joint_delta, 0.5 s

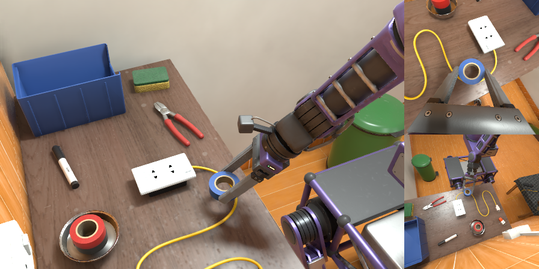R joints -106 47 -40 133 152 32 53, 208 449 777, 28 53 -80, 88 -48 -1, 60. Torso joints 68. Camera -247 686 1414, 66 -27 -70, -39 -92 -1

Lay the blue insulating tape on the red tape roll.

R560423568401367373547490
